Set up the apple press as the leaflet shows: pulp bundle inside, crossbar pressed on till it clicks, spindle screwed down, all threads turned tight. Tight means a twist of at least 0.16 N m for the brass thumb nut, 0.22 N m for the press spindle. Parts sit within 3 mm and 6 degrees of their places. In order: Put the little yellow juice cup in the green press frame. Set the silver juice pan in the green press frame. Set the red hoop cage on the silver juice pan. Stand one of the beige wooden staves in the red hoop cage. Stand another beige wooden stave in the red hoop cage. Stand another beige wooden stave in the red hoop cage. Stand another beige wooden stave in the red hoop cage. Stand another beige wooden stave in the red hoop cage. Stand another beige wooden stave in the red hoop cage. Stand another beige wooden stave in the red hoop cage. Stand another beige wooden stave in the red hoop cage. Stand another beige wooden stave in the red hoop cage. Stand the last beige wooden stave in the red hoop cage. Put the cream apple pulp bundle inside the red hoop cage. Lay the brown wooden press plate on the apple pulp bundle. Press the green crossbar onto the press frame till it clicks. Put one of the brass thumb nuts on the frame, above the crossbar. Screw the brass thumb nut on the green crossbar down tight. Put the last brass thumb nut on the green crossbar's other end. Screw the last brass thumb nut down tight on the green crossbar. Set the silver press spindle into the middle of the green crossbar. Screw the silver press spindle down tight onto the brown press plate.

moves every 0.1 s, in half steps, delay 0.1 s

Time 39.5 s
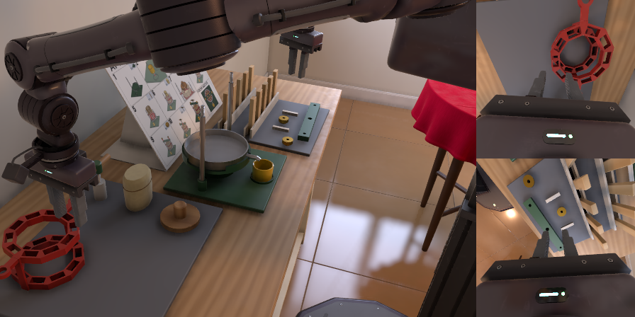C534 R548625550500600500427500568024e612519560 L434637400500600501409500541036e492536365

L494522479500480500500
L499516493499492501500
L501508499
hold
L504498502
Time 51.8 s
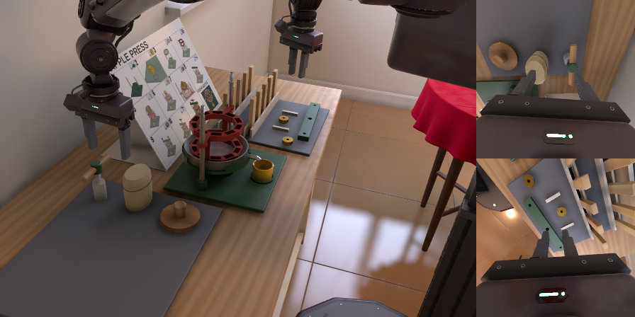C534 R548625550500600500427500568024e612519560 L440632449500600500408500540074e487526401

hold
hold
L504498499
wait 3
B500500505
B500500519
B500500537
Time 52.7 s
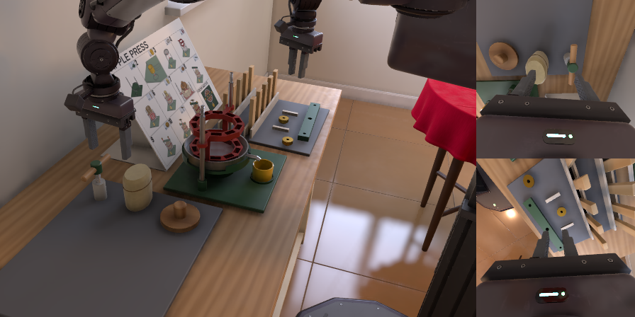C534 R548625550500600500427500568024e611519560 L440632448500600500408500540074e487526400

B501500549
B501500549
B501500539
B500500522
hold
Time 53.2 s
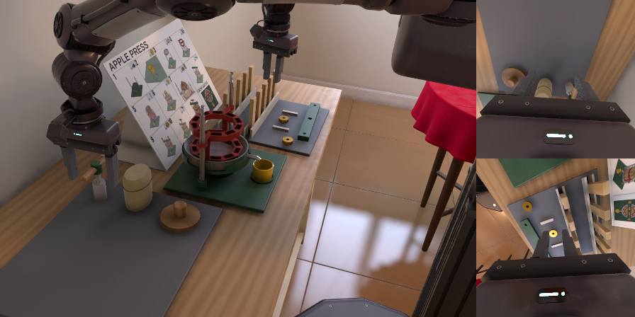C534 R528625539500600500417500555024e590519560 L438632421500600500403500525074e493526382

hold
hold
hold
hold
hold
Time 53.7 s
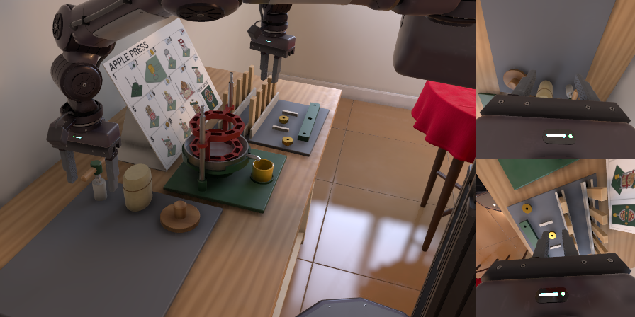C534 R528625539500600500416500555024e589519559 L439632420500600500403500524074e493526381

hold
hold
hold
R499494499
R492490500500498500500
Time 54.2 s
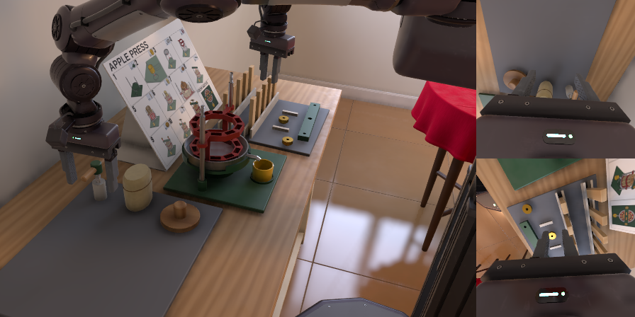C534 R528625538500600500416500554024e589519559 L439632420500600500403500524074e493526381

R470492500500492500500
R452496501500488500500
R433504502500484500500
R422514505500482500500
R421520503500482500500
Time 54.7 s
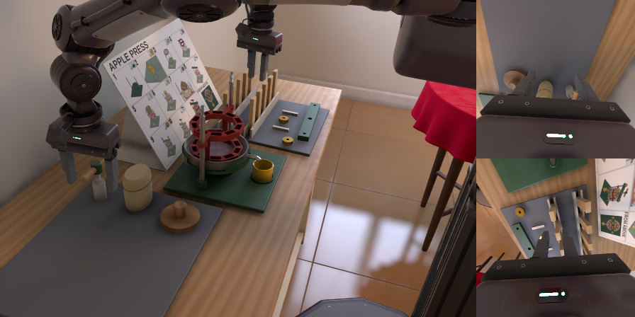C534 R517625539500600500412500547024e580519556 L439632420500600500403500524074e493526381

R426524503501482501500
R446528501501486501500
R466528502501492501500e456520465
R484522501e470514476
R497512500
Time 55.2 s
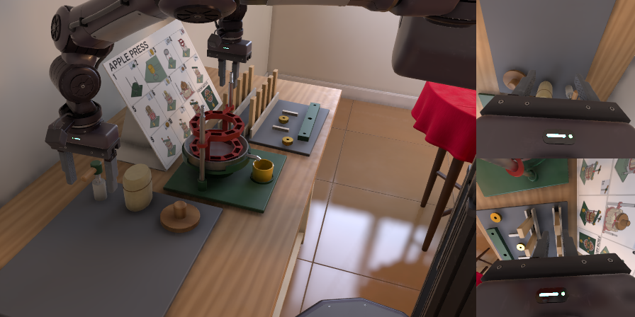C534 R499632540501600500406501534024e564524545 L439632420500600500403500524074e493526380

hold
hold
hold
hold
R504506499
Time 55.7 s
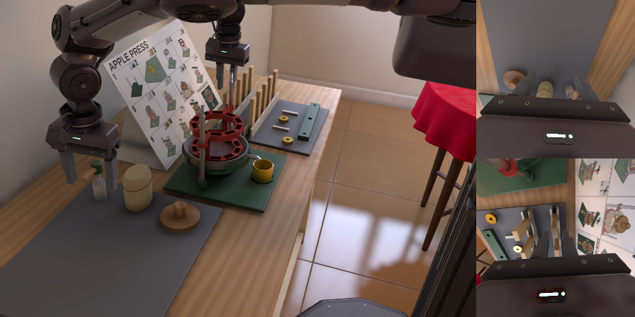C534 R498634540500600500406500534024e563525545 L439632420500600500403500524074e493526380

R504514499
R504524499499498501500
R506530500
R506526500
R503514500500500500500
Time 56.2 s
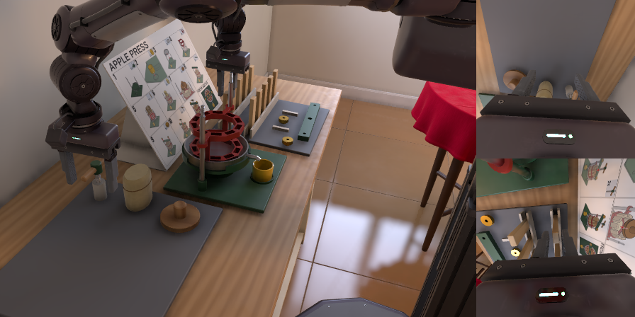C534 R499640540500600500406500533024e562528544 L439632420500600500403500524074e493526380

hold
R501500499
R501498499500500500485
R504498499
hold
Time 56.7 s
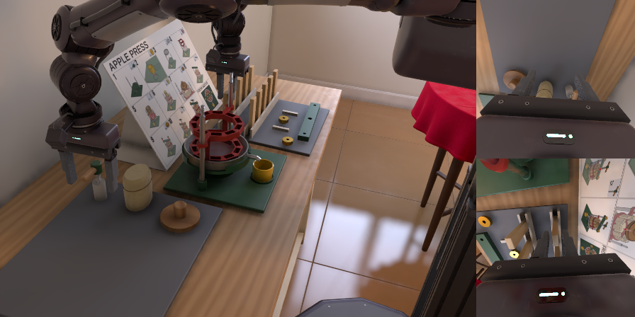C534 R499642540500600500406500533024e562529543 L439632420500600500403500524074e493526380

hold
hold
hold
hold
R501492499500500500497
R501480499
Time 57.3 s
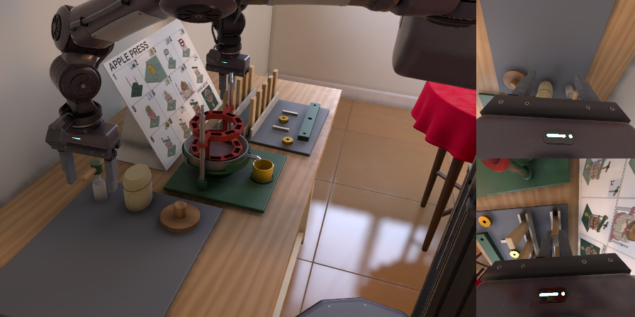C534 R499641540500600500406500533011e562529543 L439632420500600500403500524074e493526380

R503458500
R503438497
R499422484
R491416467
R485420449e484460482
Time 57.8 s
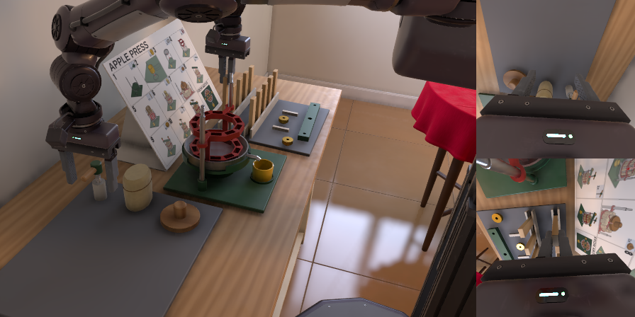C534 R498626538500600500406500533011e564522546 L439632420500600500403500524074e493526380

R480430431500498500500e474462472
R474440423500496500500
R473448416
R473456413500498500500
R473464413
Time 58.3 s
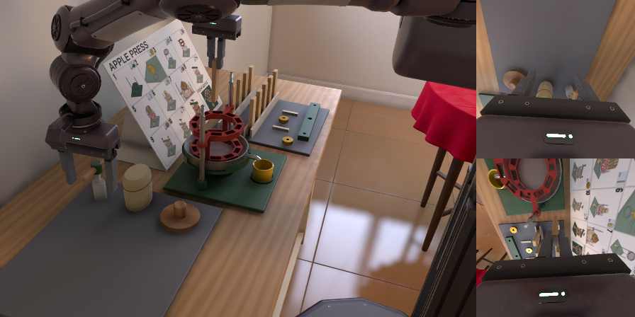C534 R491609518500600500405500531011e559513540 L439632420500600500403500524074e493526381

R472470414500498500500
R473476416499496499500
R477486426
R482498440500498500500
R490510460
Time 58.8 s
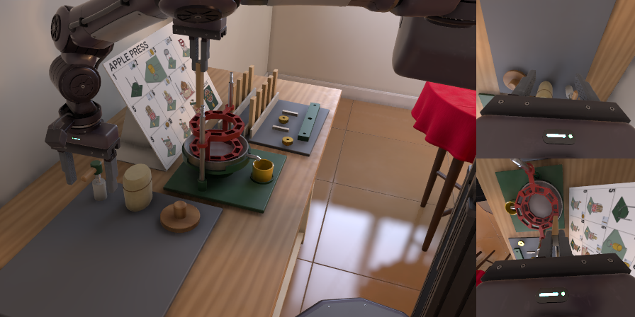C534 R483603495501600500404501529011e549511526 L439632419500600500403500524074e493526381

R496518479e484508471
R500516492e492508486
R503508497e495508491
R504504502
hold
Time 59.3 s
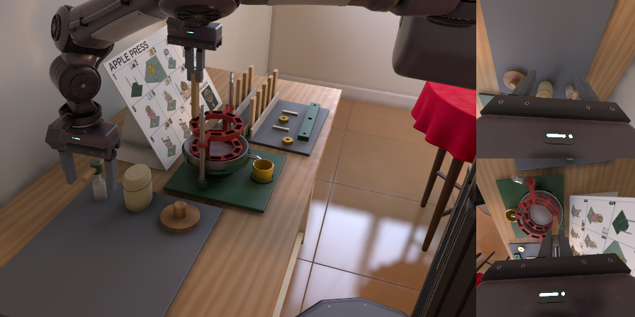C534 R481607490500600500404501529011e546513521 L439632420500600500403500524074e493526381

hold
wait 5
R507502502
R508510503
R506522503
R504534502
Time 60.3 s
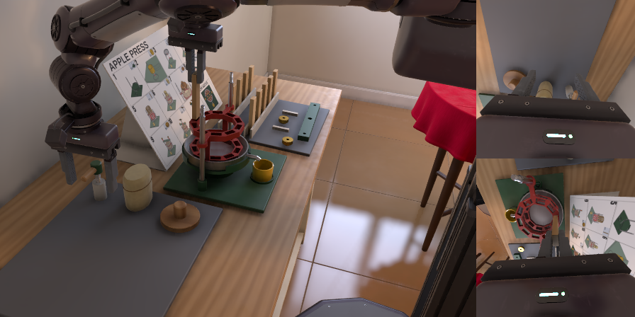C534 R482608491500600500404501529011e546514521 L439632419500600500403500524074e493526381

R504554502
R504568502
R504564502
R503552500
R503536500
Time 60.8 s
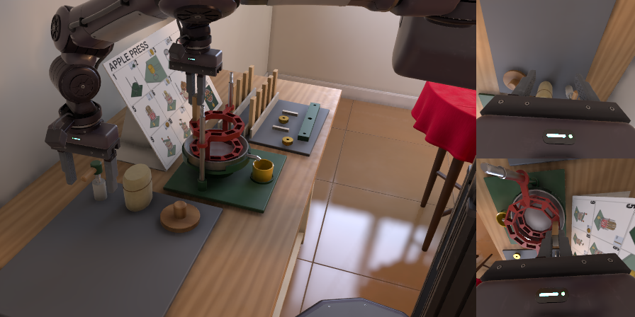C534 R482623491501600500404501529011e544523519 L439632419500600500403500524074e493526381

R506522500
R504508502
hold
hold
R504500502500500500513
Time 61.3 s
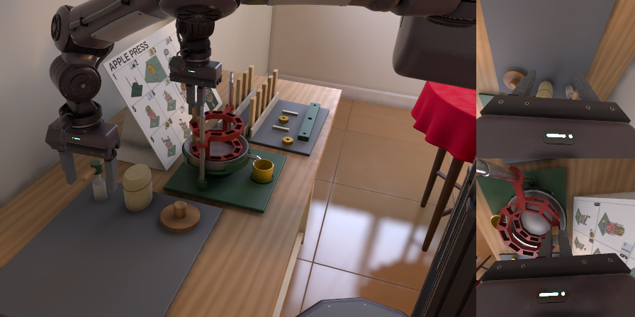C534 R482629491500600500404500529011e544526518 L439632419500600500403500524074e493526381

hold
hold
hold
hold
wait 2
R504490499
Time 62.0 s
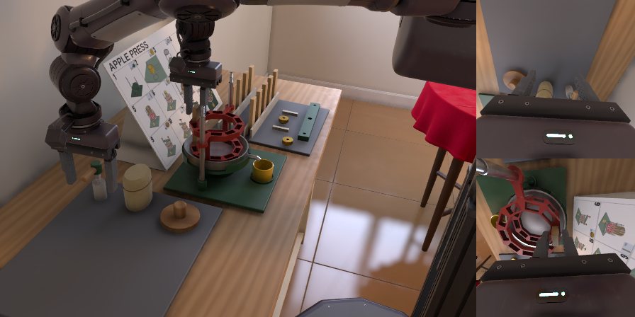C534 R482629491500600500404501529024e544526518 L439632419500600500403500524074e493526381

R504478502
R504454510
R508438523
R517442553500502500500e519460535
R527458584
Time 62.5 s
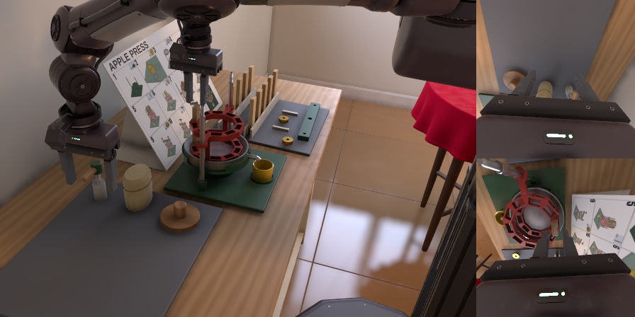C534 R482620493500600500404500529024e545521522 L439632419500600500403500524074e493526381

R539474597500502500500
R551486598500502500500
R564496591500502500500
R574504582500504500500e560492561
R581518569
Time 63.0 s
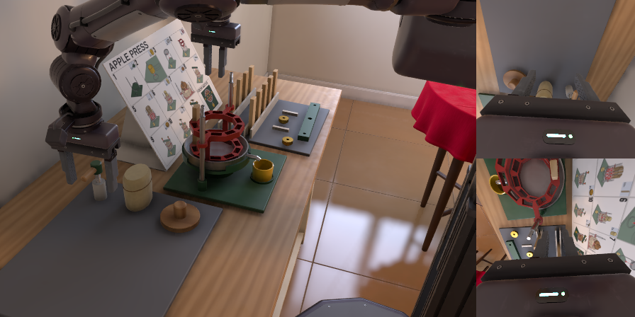C534 R493614518500600500405500531024e559515540 L439632420500600500403500524074e493526381

R584530558500502500500
R582548544
R571562532500502500500
R546564517
R524558508
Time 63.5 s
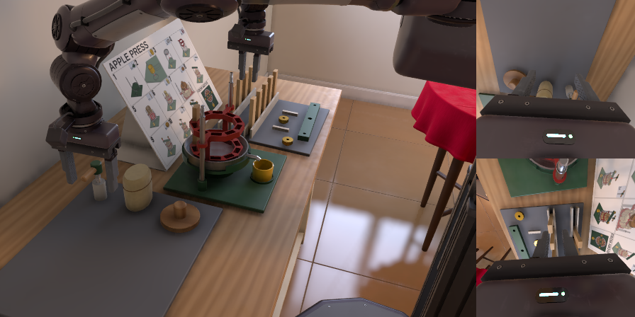C534 R515624533500600500406500533024e576518554 L439632420500600500403500524074e493526381

R510538502
R504520499e489508494
R501506499e488500493
hold
hold
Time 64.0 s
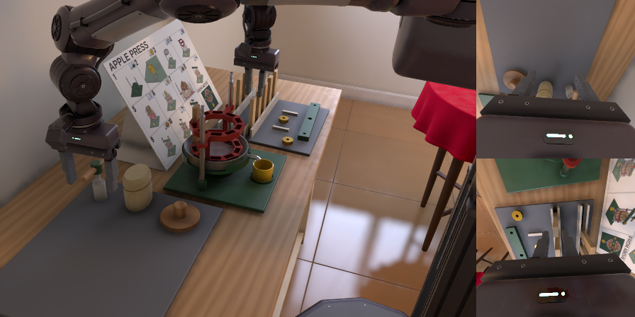C534 R518634534500600500406500533024e576522554 L439632420500600500403500524074e493526381

hold
hold
hold
R500498497
hold
hold
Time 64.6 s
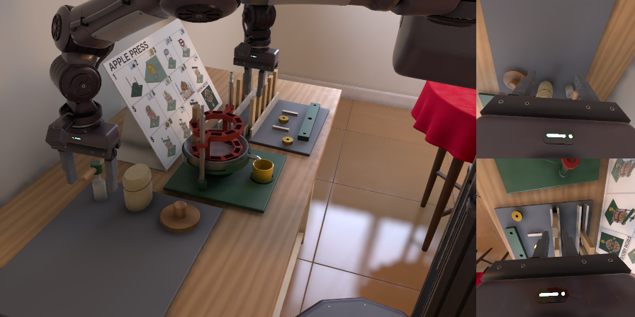C534 R518634534500600500406500533024e576522554 L439632420500600500403500524074e493526381

R501500499
hold
R501498499
R503500500
R503508500
R504520499
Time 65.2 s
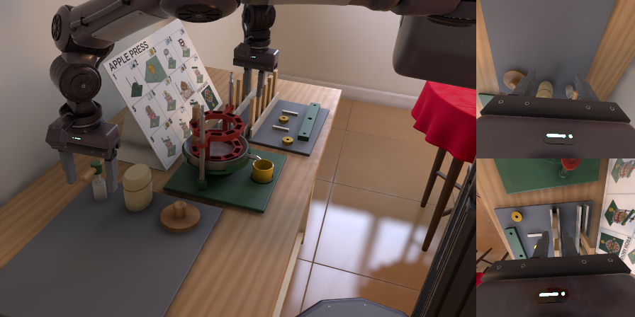C534 R517635534500600500406500533024e576522554 L439632420500600500403500524074e493526381

R503530497
R504528499
R504520499
R503510497
hold
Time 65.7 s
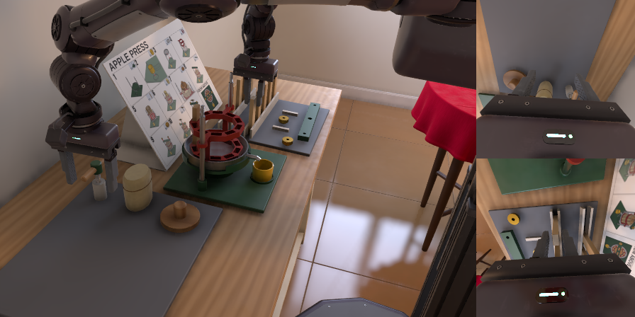C534 R518641533500600500406500533024e574526553 L439632420500600500403500524074e493526381

hold
R503498500500500500485
hold
hold
hold
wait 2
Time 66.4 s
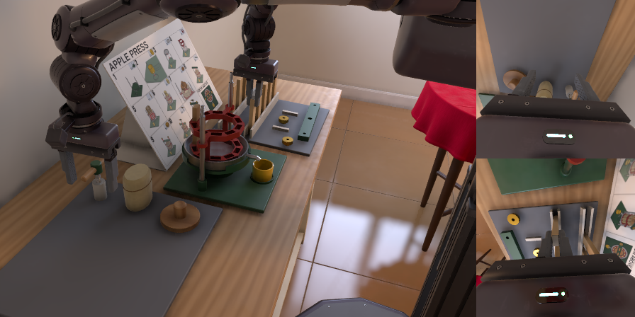C534 R518641533500600500406500533011e574526553 L439632420500600500403500524074e493526381

R501498499
R501492499500500500497
R501480499
R501458499
R501438499
R503420500e514458506
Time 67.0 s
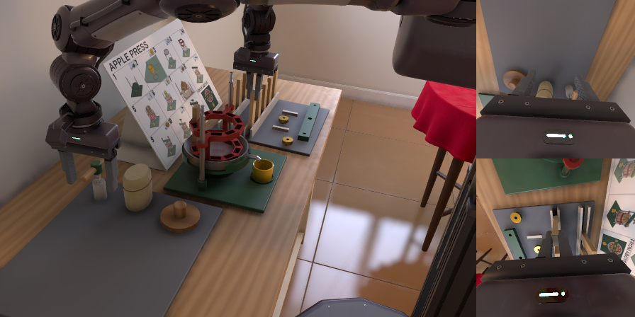C534 R518635533500600500406500533011e576524554 L439632420500600500403500524074e493526381

R501406499500502500500e510454502
R497400494e511454500
R495400489500504500500
R491400484501508499500
R484400480501510499500
